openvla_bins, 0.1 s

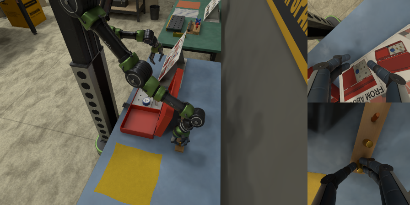R 149 231 1018, 5 67 74, 99 -12 5, 6, tips 0 -13 145, 12 9 146, -12 12 147. L 23 -332 1429, 0 68 74, 84 -40 36, 40, tips 0 29 145, 12 -28 147, -12 -28 147. Base. Camera 947, 0 -68 -74

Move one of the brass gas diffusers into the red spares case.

128 125 122 129 125 127 0 128 128 128 128 128 128 128 128 128 128 128 128 128 128 128 80 128 128 128 128 128 128 128 128 128 128 128 128
